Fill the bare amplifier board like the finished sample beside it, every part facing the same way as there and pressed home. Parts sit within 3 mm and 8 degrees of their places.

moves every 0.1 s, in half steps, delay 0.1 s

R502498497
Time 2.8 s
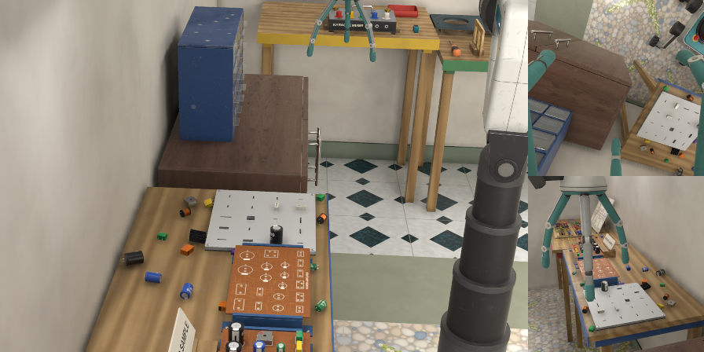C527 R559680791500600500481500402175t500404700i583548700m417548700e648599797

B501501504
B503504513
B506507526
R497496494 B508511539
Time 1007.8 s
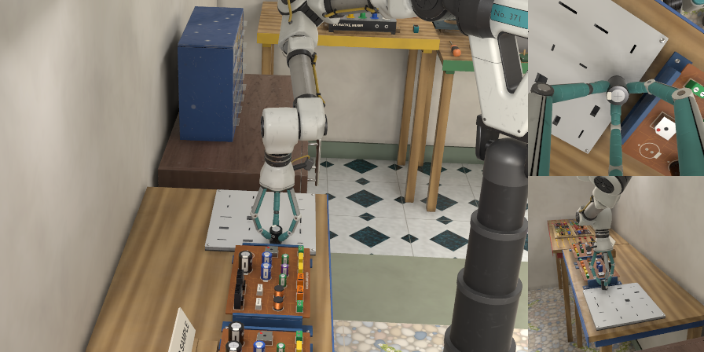C527 R514752668501599513496513401022t500484696i512514699m485508700e530635737

R505488487519502499500
R506488478528502500500
R504490472532500500500
R505490471535500499500
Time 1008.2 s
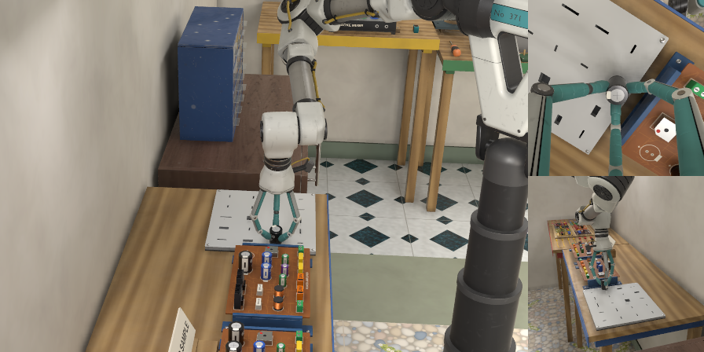C527 R514752668501598521495521402022t500484696i513514699m486508700e530641733

R503492470535500499500
R504490472529500498500
R506490478519500499500
R504486489500500500500
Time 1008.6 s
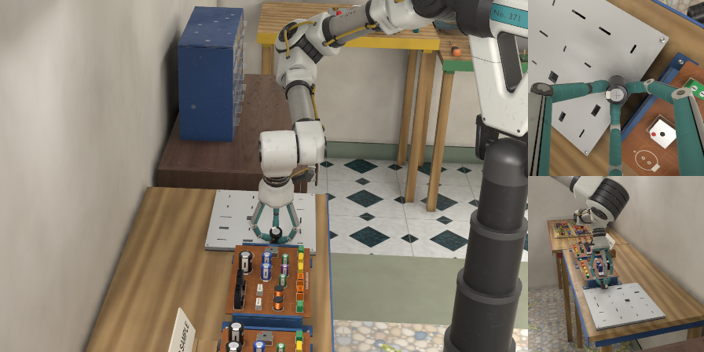C527 R513752666502592540496540408022t500483697i513513699m486507699e529656722

R506482501480500503500
R506480510466500504500
R506480517459502504500
R507482520457502503500
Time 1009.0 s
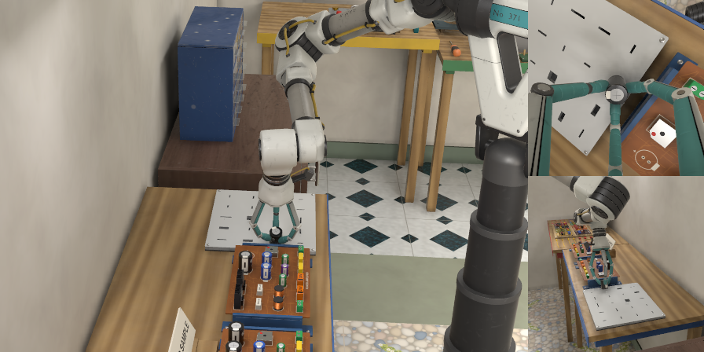C527 R513752667502594534496534406022t500483697i512514699m485507700e529652726

R507484525455500502500
R507486520462500502500
R506486513
R506488501497500501500
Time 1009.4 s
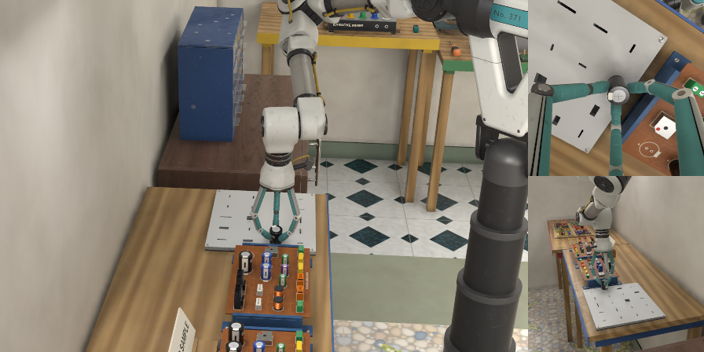C527 R514752668500600510495510401022t500485696i513515700m486508700e530632738

R504488489517500498500
R504488477533502498500
R503488470540502498500
R504490465544500500500
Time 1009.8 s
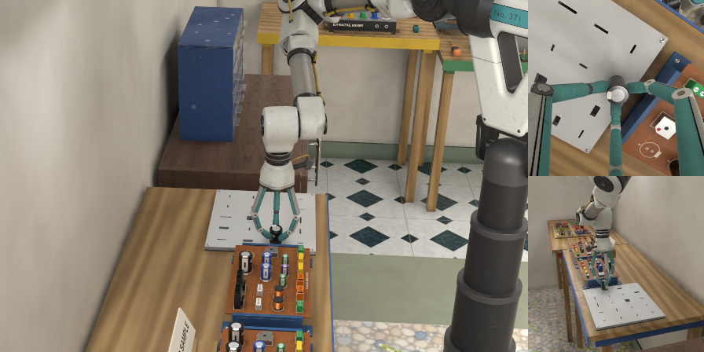C527 R514752668501599515495515401022t500484696i513514700m486508700e530636736

R505492464545500498500
R504492468538500498500
R505490475523500499500
R505486487503500502500
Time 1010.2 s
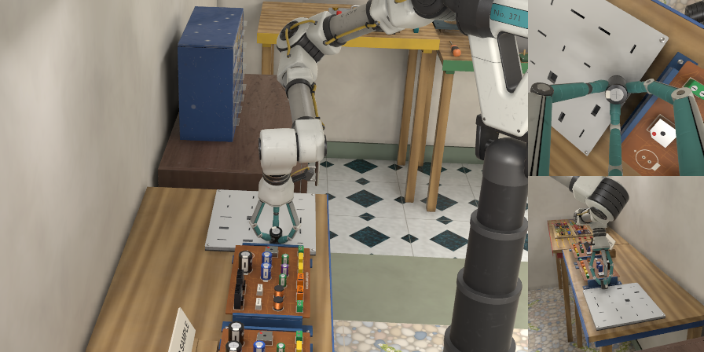C527 R513752666502592538496538408022t500483697i513513699m486507699e530656723

R506484501483500502500
R506482510467500502500
R506480517460500502500
R506482522457500503500
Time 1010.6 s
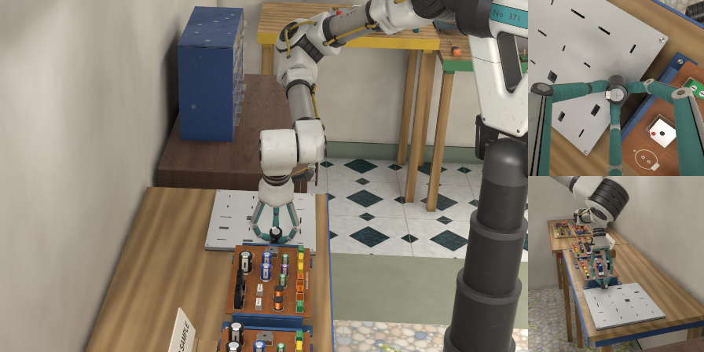C527 R513752666502594534496534406022t500483697i512513699m485507700e530653726

R507484525454502504500
R507486520462502502500
R506486513477500501500
R506488501497500501500
